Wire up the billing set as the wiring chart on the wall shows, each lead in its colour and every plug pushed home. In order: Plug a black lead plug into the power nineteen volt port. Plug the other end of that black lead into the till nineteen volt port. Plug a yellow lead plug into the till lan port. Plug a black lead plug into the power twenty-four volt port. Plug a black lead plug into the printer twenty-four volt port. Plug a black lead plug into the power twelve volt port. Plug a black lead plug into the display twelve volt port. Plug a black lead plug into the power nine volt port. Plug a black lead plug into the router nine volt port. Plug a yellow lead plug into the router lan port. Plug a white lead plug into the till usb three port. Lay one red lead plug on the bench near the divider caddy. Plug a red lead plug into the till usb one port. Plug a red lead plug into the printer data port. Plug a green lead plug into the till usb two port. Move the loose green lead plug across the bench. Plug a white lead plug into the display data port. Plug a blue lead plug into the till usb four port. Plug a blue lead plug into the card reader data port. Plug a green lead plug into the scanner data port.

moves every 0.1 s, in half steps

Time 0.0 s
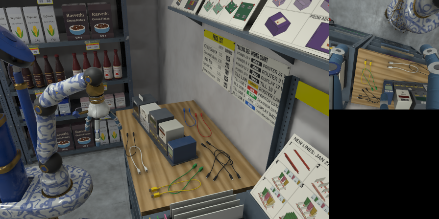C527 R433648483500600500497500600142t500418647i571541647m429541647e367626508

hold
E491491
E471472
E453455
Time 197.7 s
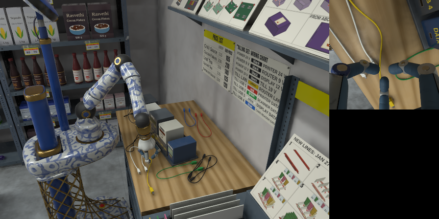C527 R477718526509599505582495443020t500482632i515509633m484509633e446601577

hold
R527476486504516500500t500497501i503502500m497501500
R553450473510530503500
R565442467512534504500t500497500
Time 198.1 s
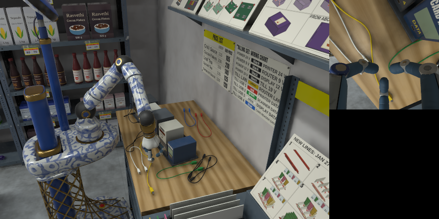C527 R485711522509599508573499432025t500480633i517510633m482510633e447602577

R565442467511536501500
R562444468512536499500
R563444466511536496500
R563444466511536496500e521522475
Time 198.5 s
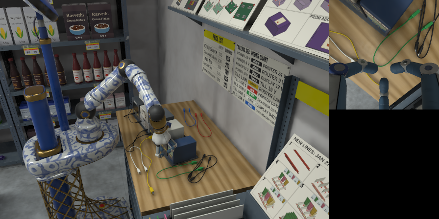C527 R499699515513598512551504414026t500479633i518511633m481510633e451606572

R562444468511536496500
R564444469511536496500
R564444469512536495500
R562444468510536494500
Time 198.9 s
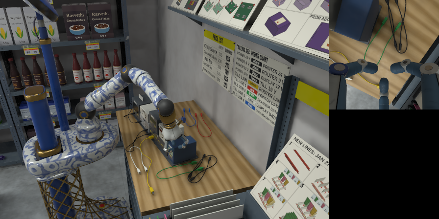C527 R513686508519597516526511404027t500479633i518511633m481510633e456611565

R562446468508534493500
R562446470508534493500
R557448470509534491500
R548456475506528492500
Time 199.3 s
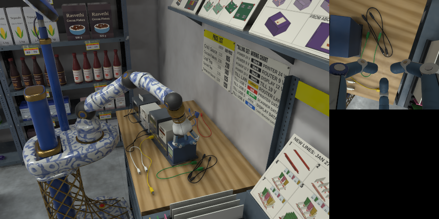C527 R525676502526595516505515401027t500479633i518511633m481510633e458615556

R536468482505522494500
R521484490
R508494497
hold
hold
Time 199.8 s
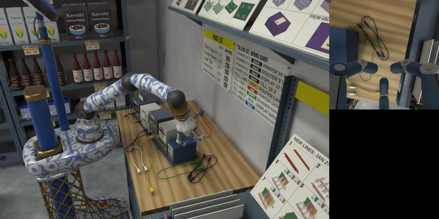C527 R530672499530594515495517402027t500479633i518511633m481510633e458617552

hold
B499496500
R500500500500502500500 B498491500
B497485500
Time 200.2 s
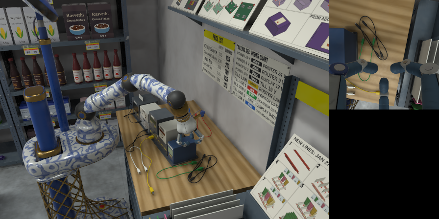C527 R531672497531594515495517402027t500479633i518511633m481510633e459617550

R500500500500500500500 B496479500
B495473500
B494468499
B493463499
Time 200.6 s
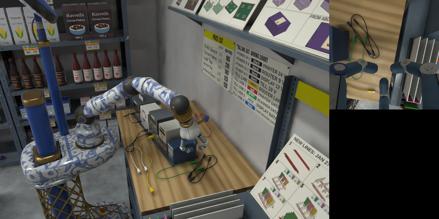C527 R534672484531594515495517402027t500479633i518511633m481510633e462617539

R499500497 B493460499
B492456500
B491454500
B491454499
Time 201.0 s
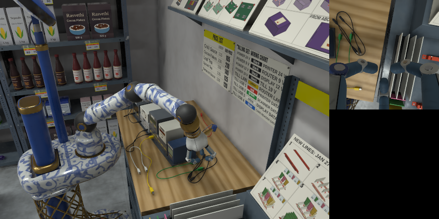C527 R539672464531594515495517402027t500479633i518511633m481510633e467617520

B491453499
B491454500
B491455500
B492458499
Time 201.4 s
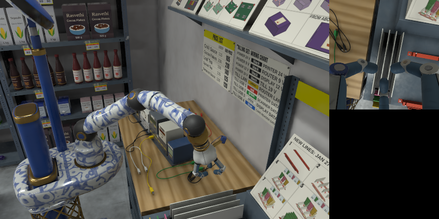C527 R544672444531594515494517402027t500479633i518511633m481510633e472617500

B493461499
B493464499
B494469500
B495475500
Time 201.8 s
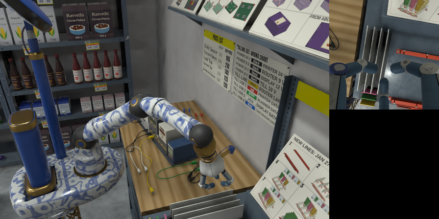C527 R548672429531594515494517402027t500479633i518511633m481510633e476617484

B497481500
B498487500
B499494500
hold
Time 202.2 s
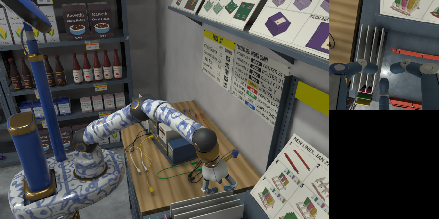C527 R549672425531594515494517402027t500479633i518511633m481510633e478617478

hold
hold
hold
hold
R497504510498484499500
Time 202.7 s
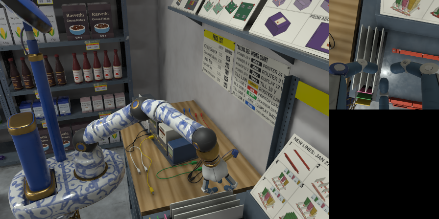C527 R549672425531594515494517402027t500479633i518511633m481510633e478617478

R497510521498468499500
R495510524497464501500
R495510524497462501500
R494510526498462499500
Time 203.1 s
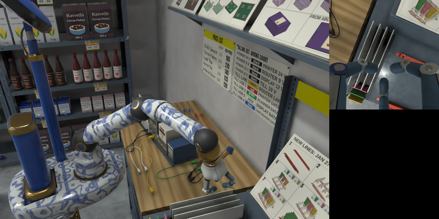C527 R548674430526594520520515403027t500479633i518511633m481510633e478617478

R494512526498464499500
R494510526496464498500
R495510524496462498500
R495510524498462499500
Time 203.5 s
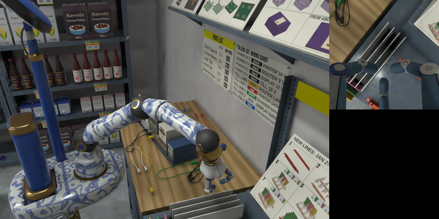C527 R547677436521595525547513413027t500479633i518511633m481510633e478616480

R496512522498464499500
R495512524498464499500e507508508
R494510526498462499500
R496510527498462499500
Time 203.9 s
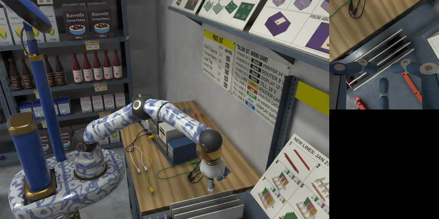C527 R546679442514595528570511429027t500479633i518511633m481510633e479618481

R495512524499464497500
R495512524499464497500
R495510524499464497500
R495510524498464499500
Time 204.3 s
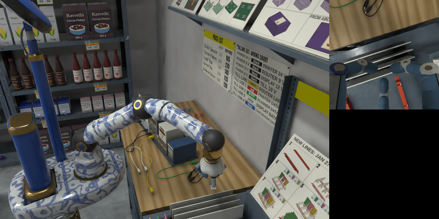C527 R544682447508595530587508452027t500479633i518511633m481510633e479618483

R496510527498464499500
R496512527499464497500
R495510524499464497500
R495510524499462497500
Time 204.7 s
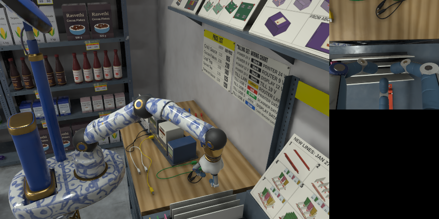C527 R543684453501595530597506478027t500479633i518511633m481510633e480618485

R495510524499462497500e506506514
R497510525501464498500
R496512527501464498500
R494512526502462496500
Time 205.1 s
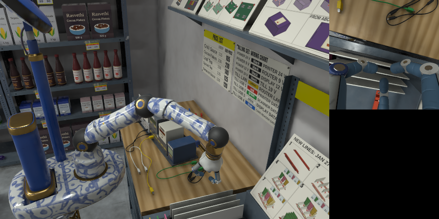C527 R542687458494595530600504506027t500479633i518511633m481510633e480619488

R494510526500464496500
R495510524499464497500
R495510524501462498500
R496512527501462498500
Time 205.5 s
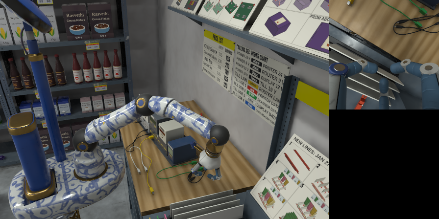C527 R541689463489595528595502531027t500479633i518511633m481510633e480618490

R494512526501464498500
R495512524501464498500
R495512524502464496500
R496514527502464496500e501502521
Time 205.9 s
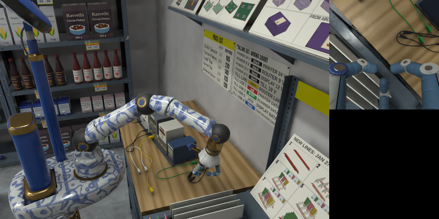C527 R540692469483595525582500557027t500479633i518511633m481510633e480618493

R494514526501464498500e503504521
R494516526503464499500e503504517
R496516527503462499500
R497518525501462498500
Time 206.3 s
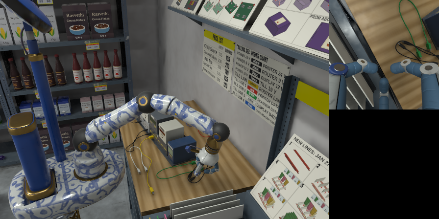C527 R538696475477595520560497580027t500479633i518511633m481510633e481619498

R496518527503464499500
R494516526503464499500
R495516524503464499500
R494516526503464499500
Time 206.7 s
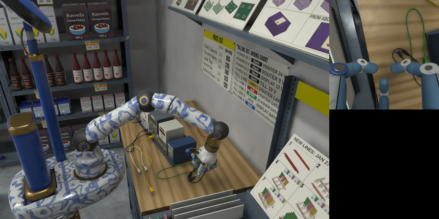C527 R537699480474595516539496592027t500479633i518511633m481510633e481619501

R493516523503466499500
R497508514501478498500
R500502504
hold
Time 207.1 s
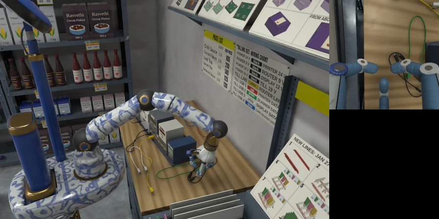C527 R537702484472595511519494598027t500479633i518511633m481510633e480619503

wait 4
R499498497
hold
hold
hold
